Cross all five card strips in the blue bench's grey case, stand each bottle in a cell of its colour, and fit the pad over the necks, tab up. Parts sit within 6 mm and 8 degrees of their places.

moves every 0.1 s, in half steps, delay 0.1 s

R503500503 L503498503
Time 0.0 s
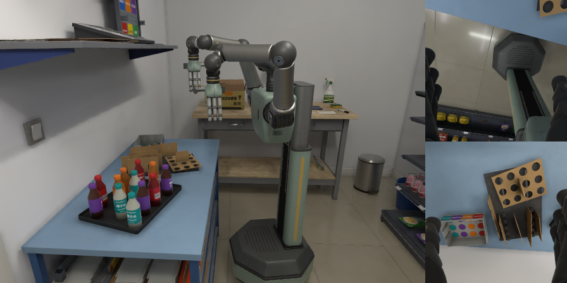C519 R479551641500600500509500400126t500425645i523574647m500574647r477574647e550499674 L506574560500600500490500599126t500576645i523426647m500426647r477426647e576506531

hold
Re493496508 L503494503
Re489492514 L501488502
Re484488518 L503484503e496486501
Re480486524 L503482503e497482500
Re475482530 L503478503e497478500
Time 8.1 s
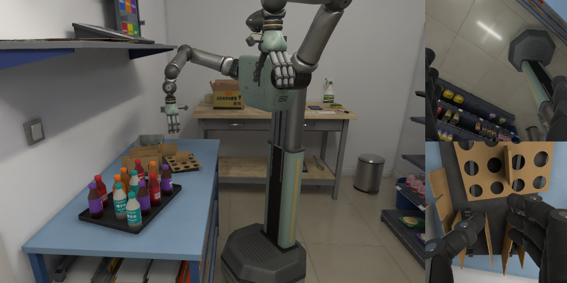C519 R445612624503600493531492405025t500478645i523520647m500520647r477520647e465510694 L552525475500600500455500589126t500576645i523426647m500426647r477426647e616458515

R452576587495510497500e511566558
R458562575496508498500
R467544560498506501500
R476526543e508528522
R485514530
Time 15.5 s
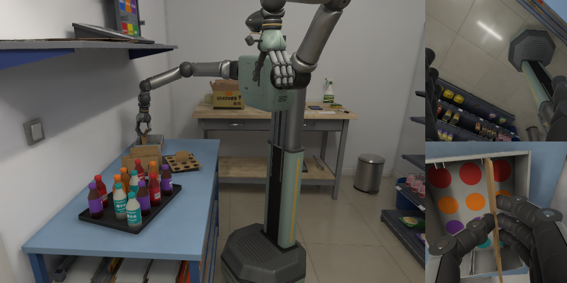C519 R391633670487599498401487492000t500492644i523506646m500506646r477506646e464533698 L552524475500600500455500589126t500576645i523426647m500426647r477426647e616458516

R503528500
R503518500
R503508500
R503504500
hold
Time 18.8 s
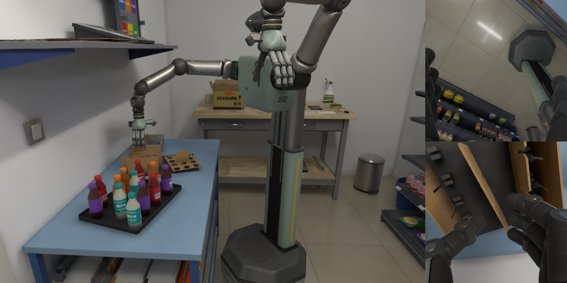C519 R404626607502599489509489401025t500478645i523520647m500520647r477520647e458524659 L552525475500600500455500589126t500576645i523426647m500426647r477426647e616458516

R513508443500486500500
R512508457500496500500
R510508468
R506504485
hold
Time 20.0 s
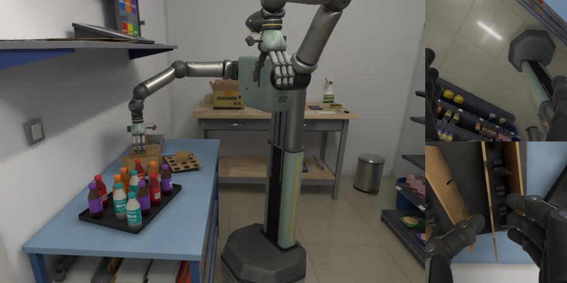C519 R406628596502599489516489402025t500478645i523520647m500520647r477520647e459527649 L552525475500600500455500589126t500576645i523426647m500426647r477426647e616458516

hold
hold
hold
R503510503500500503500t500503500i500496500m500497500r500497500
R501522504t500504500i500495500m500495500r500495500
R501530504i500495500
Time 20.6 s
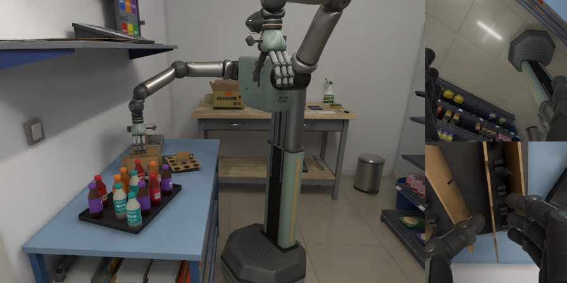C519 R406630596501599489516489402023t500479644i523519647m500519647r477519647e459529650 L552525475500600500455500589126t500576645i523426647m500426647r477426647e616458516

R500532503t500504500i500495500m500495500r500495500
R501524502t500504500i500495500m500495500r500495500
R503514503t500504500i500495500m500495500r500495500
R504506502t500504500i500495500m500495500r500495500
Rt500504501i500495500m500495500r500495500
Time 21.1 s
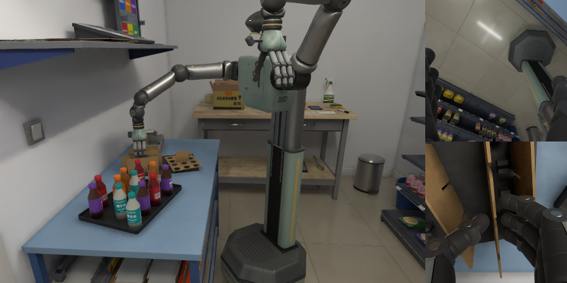C519 R406637596501599489516489402010t500484644i523512647m500512647r477512647e459533648 L552525475500600500455500589126t500576645i523426647m500426647r477426647e616458516

R503498503t500504501i500495500m500495500r500495500
Rt500504500i500495500m500495500r500495500
Rt500505500i500496500m500495500r500495500
Rt500506500
R501494502t500506498i500497499m500498499r500498499
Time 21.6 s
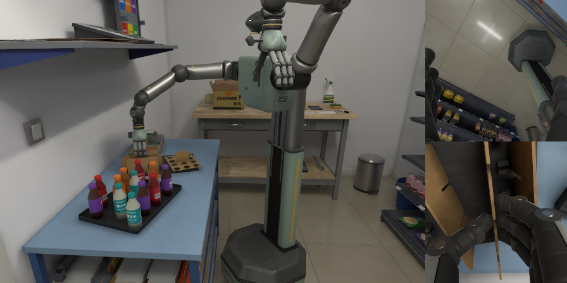C519 R406637596501599489516489402000t500488645i523506647m500506647r477506647e459533648 L552525475500600500455500589126t500576645i523426647m500426647r477426647e616458516

R501488502t500515492i500492496m500493496r500493496
R503468503t500523486i500487493m500488493r500488493
R503444503t500524485i500486493m500487493r500486493
R503416503t500524486i500486493m500486493r500486493
R503398507500498500500
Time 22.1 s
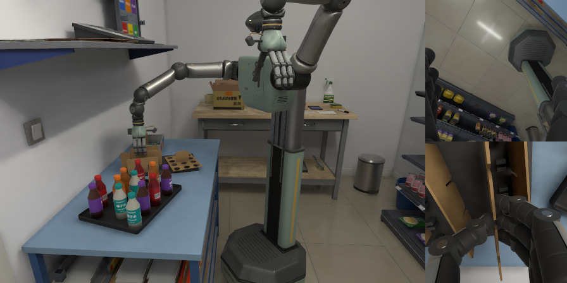C519 R406628596501599489516489402000t500491644i523505646m500505646r477505646e459525651 L552525475500600500455500589126t500576645i523426647m500426647r477426647e616458516

R502412522500492500500
R501446540502482499500
R500472570502466499500
R500490598500452497500
R499496614500444497500e499494562
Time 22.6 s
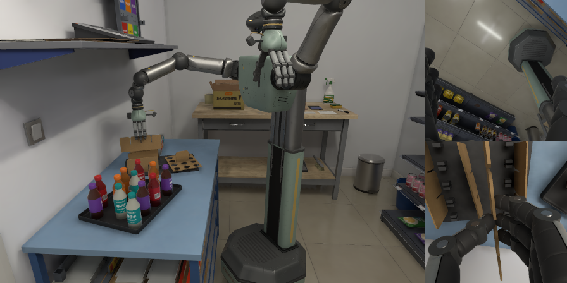C519 R406612607503599490535489407000t500491644i523505646m500505646r477505646e459515663 L552525475500600500455500589126t500576645i523426647m500426647r477426647e615458516

R500496624502440499500e500502564
R500498621502438499500
R500498621502438499500
R500496621502438499500e508496548
R500498618502440499500e508502545
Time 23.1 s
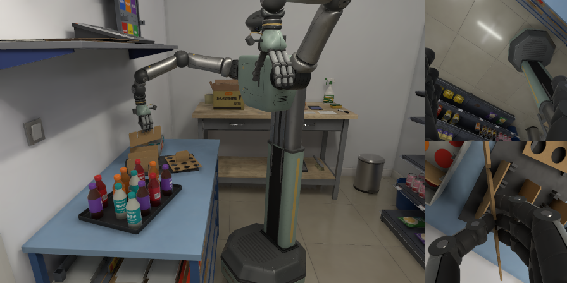C519 R405611641509599495580490441000t500491644i523505646m500505646r477505646e461513681 L552524475500600500455500589126t500576645i523426647m500426647r477426647e616458516

R501502612503440500500e507504538
R502504604503442500500e509500534
R502510598503450500500e508506532
R500516592503456500500e507516531
R502518578501462502500e504522527
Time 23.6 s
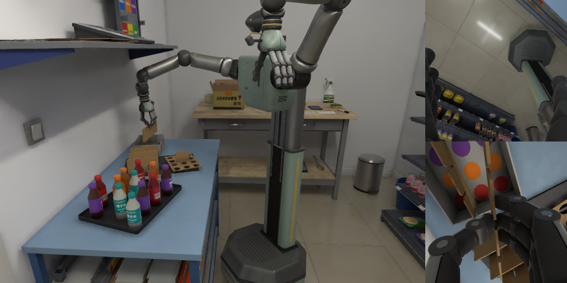C519 R405613670510599502599490488000t500491644i523505646m500505646r477505646e464515693 L552524475500600500455500589126t500576645i523426647m500426647r477426647e616458516

R501516558500470500500e504520520
R500516536500482500500e501514507
R501516517501492502500e498514501
R503510507e496510495
hold
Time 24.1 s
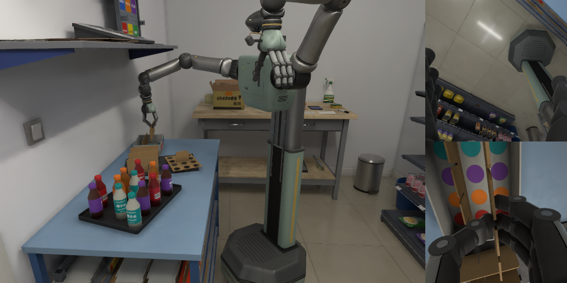C519 R404618682509599505599490508000t500491644i523505646m500505646r477505646e464518697 L552524475500600500455500589126t500576645i523426647m500426647r477426647e616458516

R503498497500500500500
hold
hold
R503508500502500499500
R504518499503500497500
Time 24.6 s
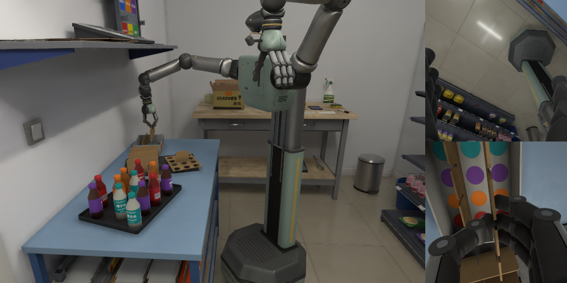C519 R404619682510599505599490508000t500491644i523505646m500505646r477505646e464519696 L552524475500600500455500589126t500576645i523426647m500426647r477426647e616458516

R504520499
R502514499
R503510500e496518495
R504506499e497516497
R505506496e497510497
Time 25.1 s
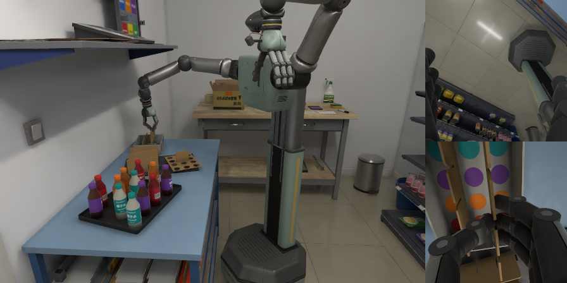C519 R405623682511599507599489508000t500491644i523505646m500505646r477505646e463522695 L552524475500600500455500589126t500576645i523426647m500426647r477426647e616458516

R502504493
R502506496
R502512496
R503522503494500499500
R500530510489500499500
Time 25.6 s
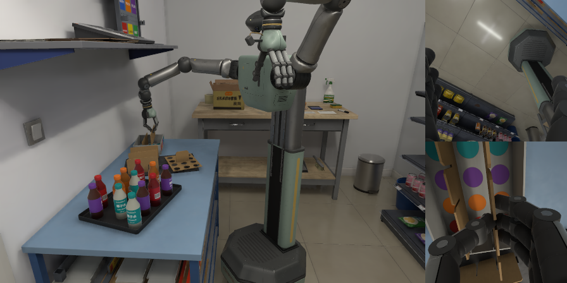C519 R405626681511599506599489508000t500491644i523505646m500505646r477505646e463525695 L552524475500600500455500589126t500576645i523426647m500426647r477426647e616458516

R502538509490500500500t500523487i500485493m500487494
R504542505e497536500
R504538502e495536494
R504528502
R503518500
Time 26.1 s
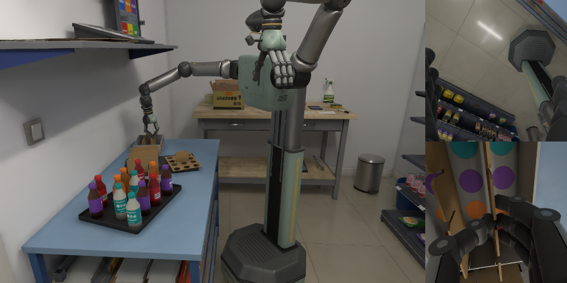C519 R405637683511599501599489508000t500491644i523505647m500505646r477505646e463532695 L552524475500600500455500589126t500576645i523426647m500426647r477426647e616458516

R502508499
hold
hold
hold
Rt500518491i500488495m500490496r500489496
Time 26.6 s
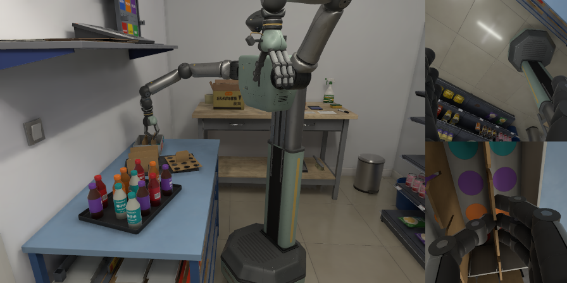C519 R405638683511599501599489508000t500491644i523505646m500505646r477505646e463533695 L552524475500600500455500589126t500576645i523426647m500426647r477426647e616458515

R503500500t500506498i500496499m500496499r500496499
Rt500499500i500501500m500501500r500501500
hold
Rt500499499r500501499
R503496500i500501499m500501499
R503476500t500498500i500503500m500503500r500503500
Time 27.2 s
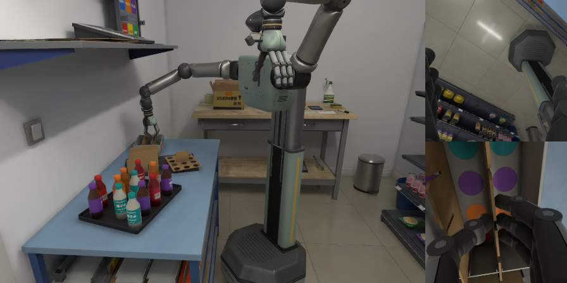C519 R404639683511599501599489508001t500488645i523507647m500507646r477507646e463533695 L552524475500600500455500589126t500576645i523426647m500426647r477426647e616458516

R503454500t500493500i500510500m500509500r500508500
R502442493t500488500i500512500m500511500r500511500
R500446484500494500500i500511500m500511500r500511500
R496462473500472500500t500494500
R494482461500450500500
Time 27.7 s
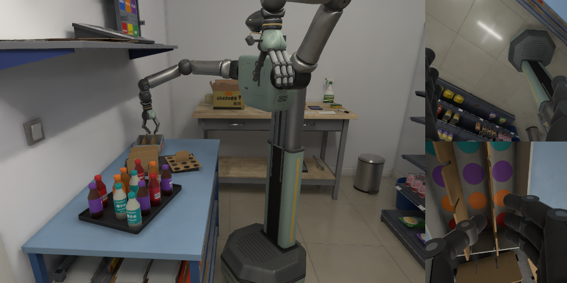C519 R404626679510599502598489517023t500478645i523519647m500519646r477519646e463526695 L552524475500600500455500589126t500576645i523426647m500426647r477426647e616458516

R494494451500440500500
R493498444501436502500
R492498439500436503500
R491496441498436501500
R491496441498434501500
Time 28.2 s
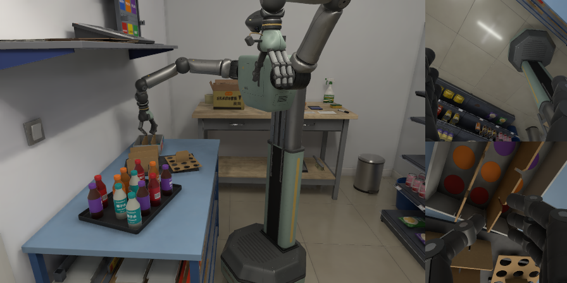C519 R401626664507599507571490570025t500478645i523520647m500520646r477520646e460523684 L552524475500600500455500589126t500576645i523426647m500426647r477426647e616458516

R492498442500436500500e490508449
R492500439500434500500e491512454
R491500441498434501500e493508457
R491498441498436501500e495506455
R492498442498436501500e496506454
